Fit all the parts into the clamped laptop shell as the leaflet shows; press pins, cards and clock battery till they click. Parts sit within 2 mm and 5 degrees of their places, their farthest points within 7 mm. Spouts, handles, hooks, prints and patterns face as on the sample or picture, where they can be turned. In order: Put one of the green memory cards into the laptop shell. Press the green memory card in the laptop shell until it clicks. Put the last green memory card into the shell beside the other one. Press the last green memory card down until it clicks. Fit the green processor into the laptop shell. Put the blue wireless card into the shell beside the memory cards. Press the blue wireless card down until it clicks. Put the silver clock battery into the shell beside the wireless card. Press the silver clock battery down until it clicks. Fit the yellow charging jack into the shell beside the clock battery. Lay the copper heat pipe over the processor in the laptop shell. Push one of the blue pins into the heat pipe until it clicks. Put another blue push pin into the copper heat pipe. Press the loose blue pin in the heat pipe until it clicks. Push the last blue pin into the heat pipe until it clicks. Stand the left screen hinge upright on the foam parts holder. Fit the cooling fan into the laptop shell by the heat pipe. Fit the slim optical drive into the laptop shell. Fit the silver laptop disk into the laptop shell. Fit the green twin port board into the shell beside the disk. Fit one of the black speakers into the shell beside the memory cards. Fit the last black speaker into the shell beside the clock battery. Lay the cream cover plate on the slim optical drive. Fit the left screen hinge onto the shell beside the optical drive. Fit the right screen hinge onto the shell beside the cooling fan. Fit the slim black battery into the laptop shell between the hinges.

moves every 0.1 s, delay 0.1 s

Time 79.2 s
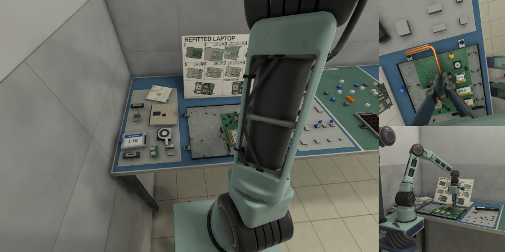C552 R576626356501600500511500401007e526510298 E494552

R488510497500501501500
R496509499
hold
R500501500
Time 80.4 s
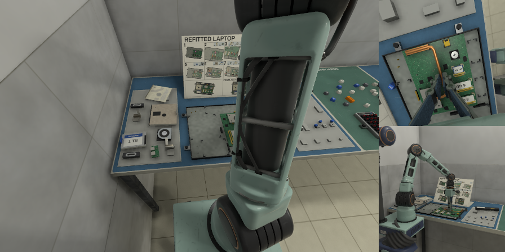C552 R571633354500600500509500400007e525511299 E494552

hold
hold
R500500500500500500510
R500500500500500500505
hold
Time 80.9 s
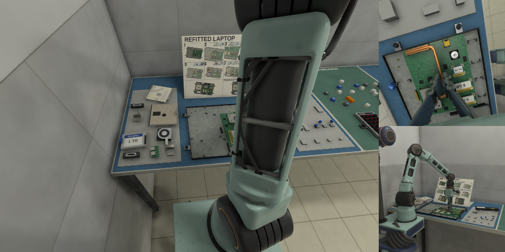C552 R571633354500600501509501400007e525510299 E494552

hold
R500498500
R500492500
R504486500
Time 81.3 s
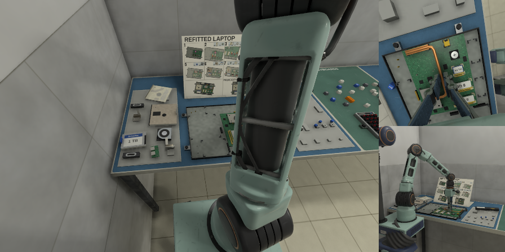C552 R571632354500600501509501400012e525510299 E494552

R519485500
R535487500499500500503
R545493501
R550497501
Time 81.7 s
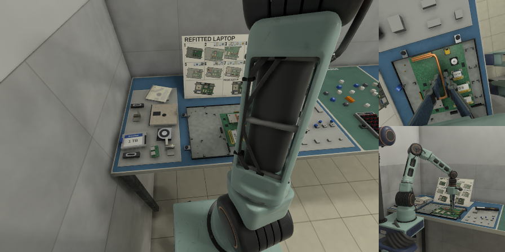C552 R581626355500600500509500400015e529511301 E494552

R550499501
R550499501
R551499501
R550499501500500500504
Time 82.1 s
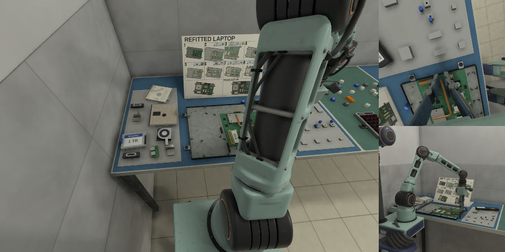C552 R601625355499600500509500400015e537516309 E494552

R550499501
R550499501501500499503
R549499500
R544501500
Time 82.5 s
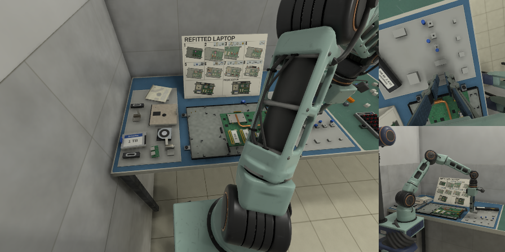C552 R623625355499600500509500400020e550523317 E494552

R535506501
R525509501
R512510500
R504509500500500499500
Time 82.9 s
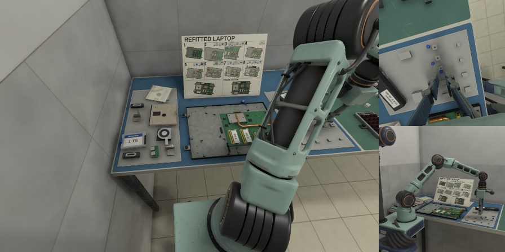C552 R638627356499600500510500400020e562531321 E494552

hold
hold
hold
R500500500
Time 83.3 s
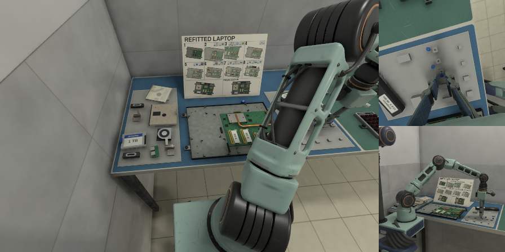C552 R639630356500600500510500400020e563532322 E494552

R500501500
R500506500e499504504
R500511500
R500511500
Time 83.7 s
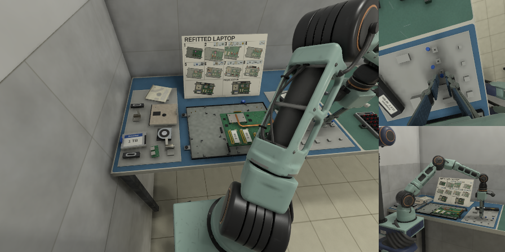C552 R639631356500600500510500400020e563533323 E494552

R500506500
hold
R500501500
R500500500500500500480
hold
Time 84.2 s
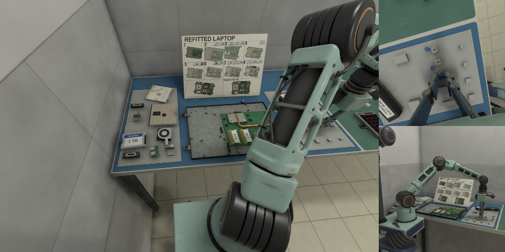C552 R639634356500600500510500400020e563534323 E494552

hold
hold
hold
hold
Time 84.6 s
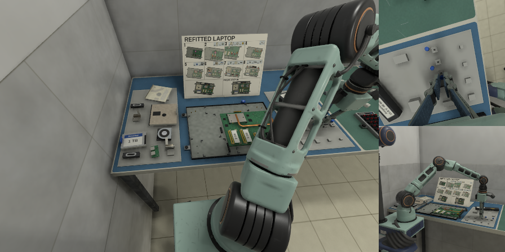C552 R639634356500600500510500400010e563534323 E494552

R500499500
R500493500
R496486500
R481484501
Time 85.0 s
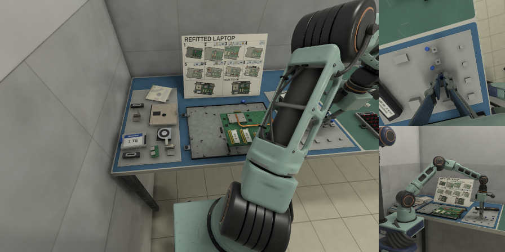C552 R639631356500600500510500400010e562532322 E494552

R464486502
R454491503
R451496503
R449498503
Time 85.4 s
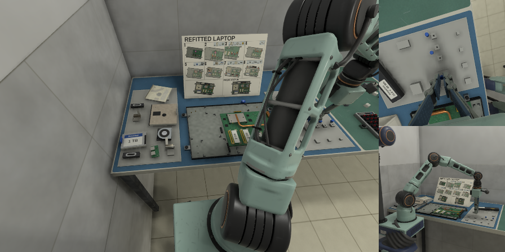C552 R623626357500600500510500400010e548523317 E494552

R449498503
R449498503e470485486
R450498503e472487485
R450498503e475488482
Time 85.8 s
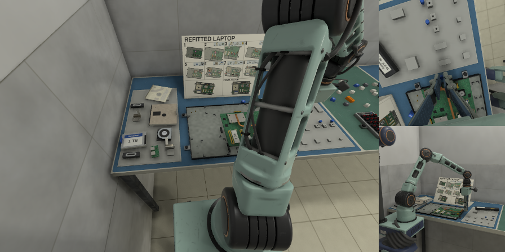C552 R601626358500600500509500400010e535516310 E494552

R450498503e478489480
R449498503e480489479
R450498503e482491480
R450498503
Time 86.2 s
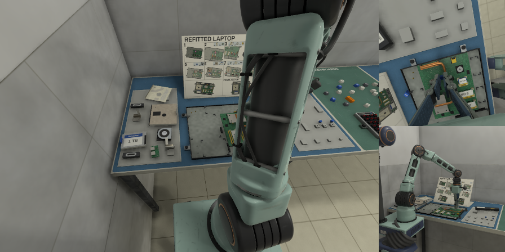C552 R579625359501600500509500400010e526511301 E494552

R450498502
R452499502
R455500503
R464504502
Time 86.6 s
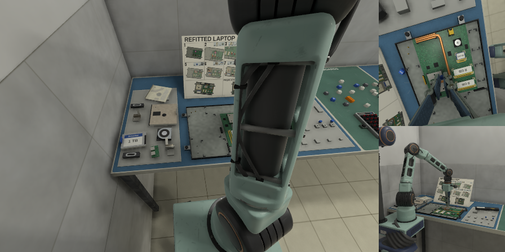C552 R560624360501600500509500400010e521509294 E494552

R474508502
R487510501
R496510500
R500505500
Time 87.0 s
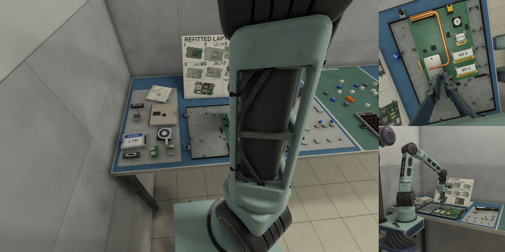C552 R548627360500600500509499400010e518509293 E494552

hold
hold
hold
R500504500
R500507500
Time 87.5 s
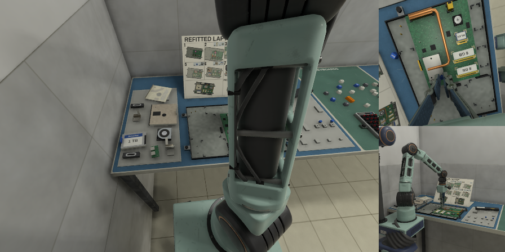C552 R548628361500600500509500400010e518509294 E494552

R500508500
R500508500
R500510500500500501500
R501511500
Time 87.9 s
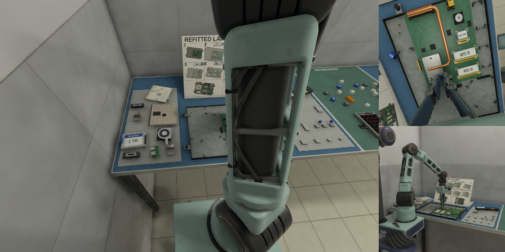C552 R548631361500600500509500400010e518510296 E494552

R501510500
hold
hold
R500505500
R500503500
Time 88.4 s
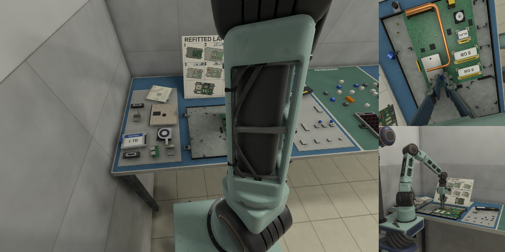C552 R548631361499600500509500400010e518510296 E494552

R500501500500500500500
R501500499500500500510
R501499499500500500506
hold
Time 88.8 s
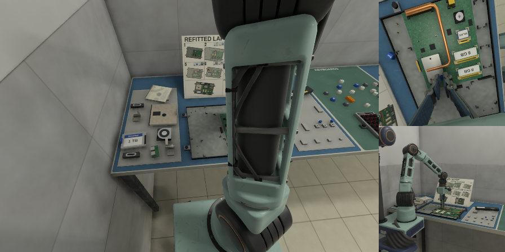C552 R548631361499600500509500400010e518510295 E494552

hold
R500499500
R500492500
R504485501
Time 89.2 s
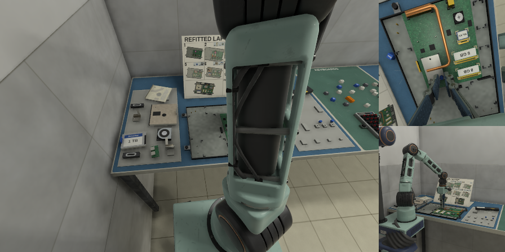C552 R548631360499600500509500400016e518509294 E494552

R522484500
R541489500
R551495500
R553498500
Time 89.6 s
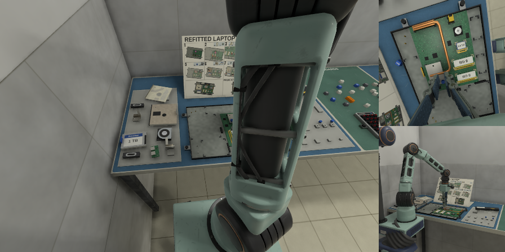C552 R560625361499600500509500400016e523510297 E494552

R554500500
R553500500500500499503e514511524
R554500501500500499503e516512525
R553500500e521513523
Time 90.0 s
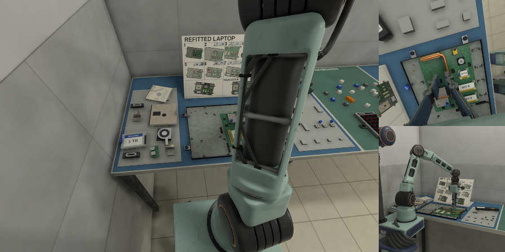C552 R581625361498600500509500400019e528513304 E494552

R554500500e524514521
R553500500
R553500500
R554500500
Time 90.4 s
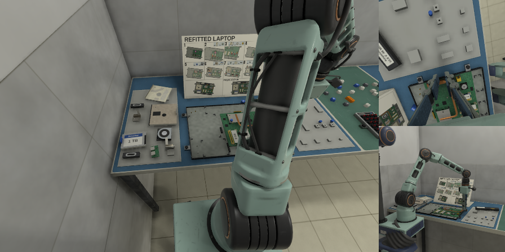C552 R607625361498600499510500400019e542521317 E494552

R554500500
R554500500
R552500500
R549502500
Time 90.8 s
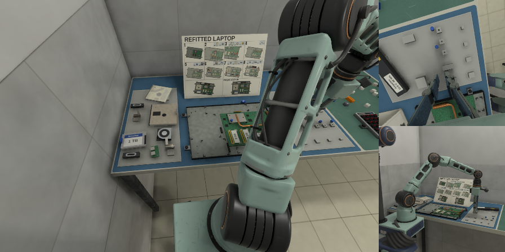C552 R631625361498600499510500400019e559531323 E494552

R541506500501500498500
R530509500
R515510500
R505510501
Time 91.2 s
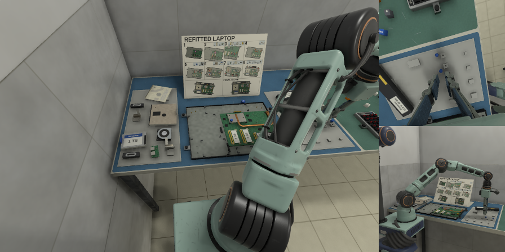C552 R646627361499600500510500400019e568538324 E494552

R500506501
hold
hold
hold
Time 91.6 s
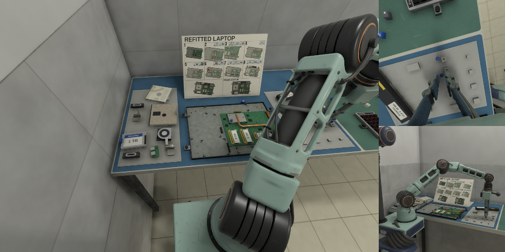C552 R647630361500600500510500400019e570539325 E494552

R500506500
R500511501
R499510501
R500506500
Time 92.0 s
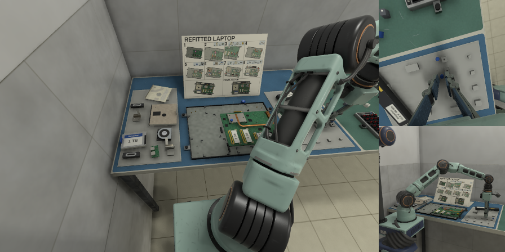C552 R647633361500600500510500400019e570540325 E494552

hold
hold
R500500500499500500481
hold
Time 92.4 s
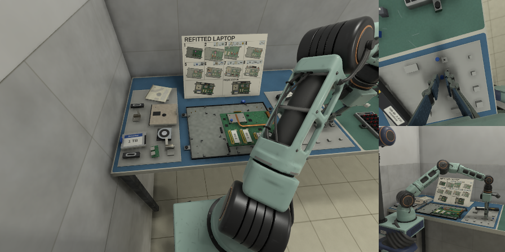C552 R647634361500600500510500400019e570541325 E494552

R500500500500500500500
hold
hold
hold
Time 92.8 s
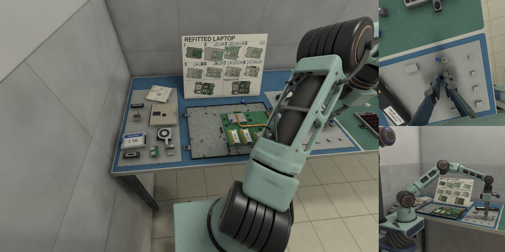C552 R647634361500600500510500400010e570541325 E494552

R499499500
R499492500
R495484500
R478483502e479485499
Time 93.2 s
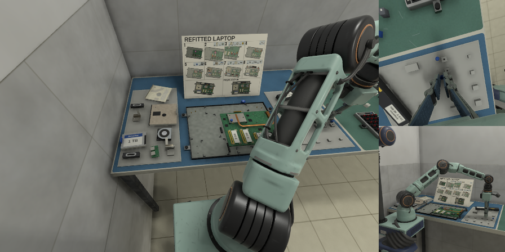C552 R647631361500600500510500400010e570540325 E494552

R459488504
R449493505
R446496504
R446498503
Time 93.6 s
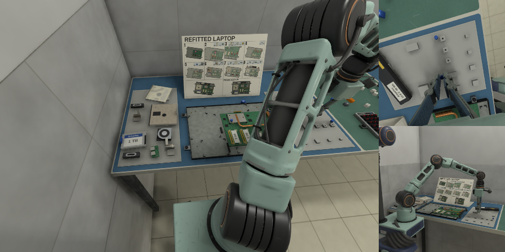C552 R629627363500600500510500400010e557531323 E494552

R445498504
R447498504
R447498505e468486487
R445498505e469487486
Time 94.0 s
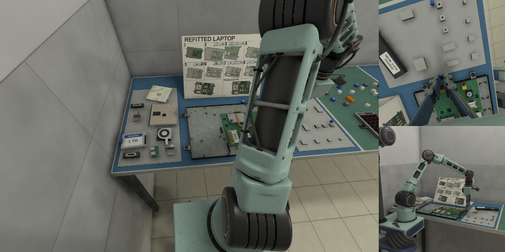C552 R602625365500600500510500400010e537520316 E494552

R446498505e472488483
R446498504e475488482
R446498504e477490482
R446498504e479491482
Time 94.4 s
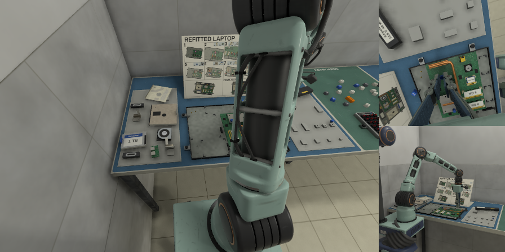C552 R578625366501600500509500400010e525515307 E494552

R447498504e481493482
R447498504e483494484
R450500504e485496487
R459504504e488498492
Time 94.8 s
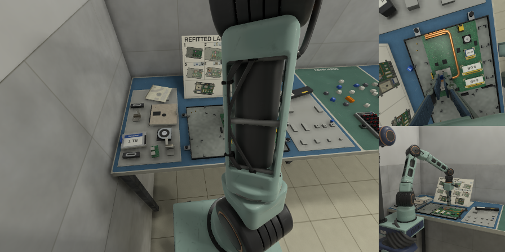C552 R558624368501600500509500400010e519512301 E494552

R471508503e491500497
R484510502e494502502
R494510500
R500506500
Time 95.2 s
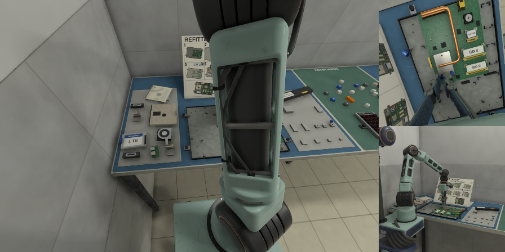C552 R547627369500600499510499400010e515512300 E494552

hold
R500500500
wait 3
R500503500
R500506500
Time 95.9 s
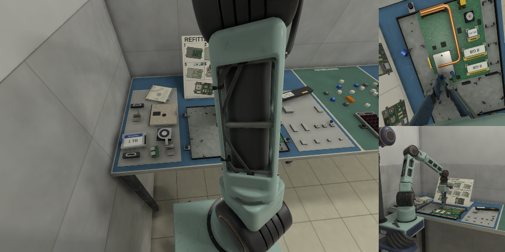C552 R547628369500600500509500400010e514513301 E494552

R500508500
R500509500
R500511500
R500512499500500500500
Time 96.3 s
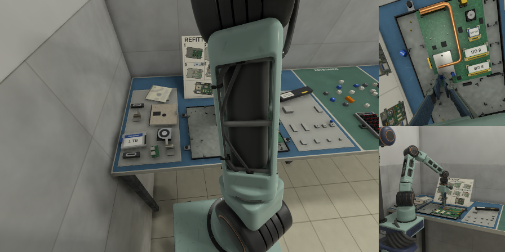C552 R547630369500600500509500400010e514513302 E494552

R500512499
hold
hold
R500511499499500500500
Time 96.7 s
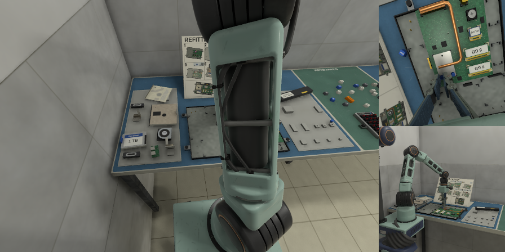C552 R547631369500600501509501400010e514513302 E494552

hold
R500507499
R500504499
R500501499500500500500
R500499499500500500510
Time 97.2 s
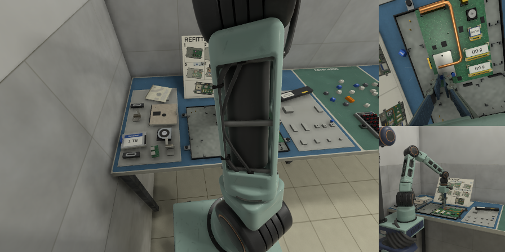C552 R547631369500600501510501400010e514513302 E494552

R500498499500500500505
hold
hold
hold
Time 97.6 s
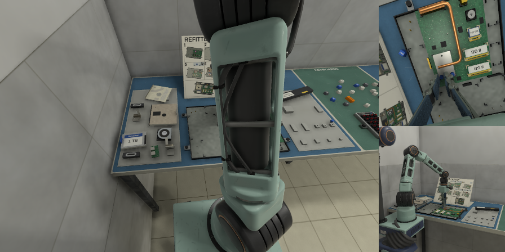C552 R547630369500600501510501400015e515513301 E494552

R500497500
R500494500
R500494501
R499496501499500500500
hold
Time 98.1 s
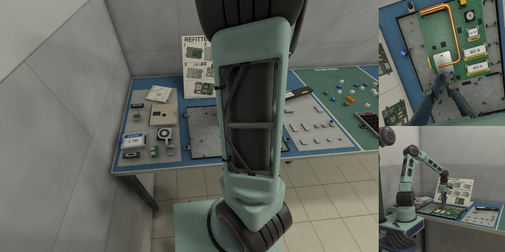C552 R547628369500600501509501400015e515512300 E494552

hold
hold
R500500500500500500485
hold
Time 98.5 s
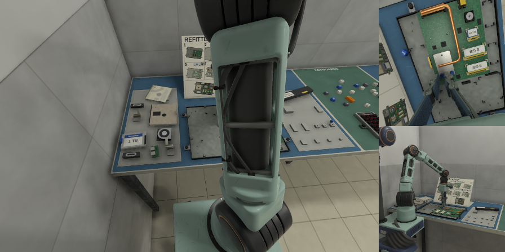C552 R547628369500600500509500400012e515512300 E494552

hold
hold
R500502500
R500506500
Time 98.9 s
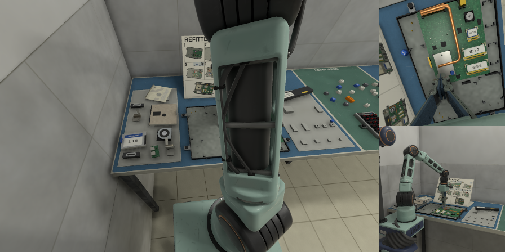C552 R547628369500600500509500400000e515512300 E494552

R500509500
R500510500
R500511500
R500514500
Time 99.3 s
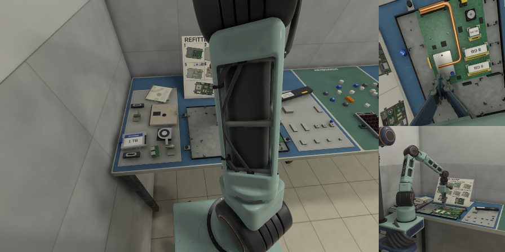C552 R547630369500600500509501400000e515513302 E494552

R500516499
hold
hold
hold
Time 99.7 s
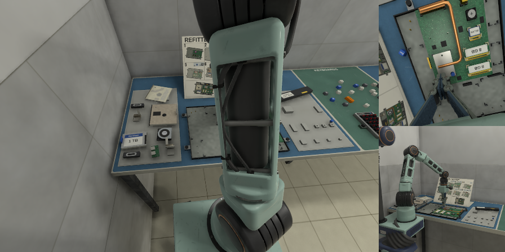C552 R547630369499600501510501400000e515513302 E494552

R500505500
R504496500
R520488499
R539484497501500500507
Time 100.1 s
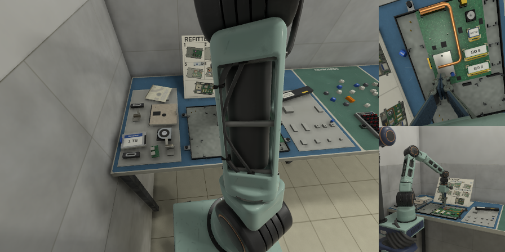C552 R548629369500600500510500400000e515513301 E494552

R550489496500500500500
R554496497500500500508
R555500497
R556500496500500499503
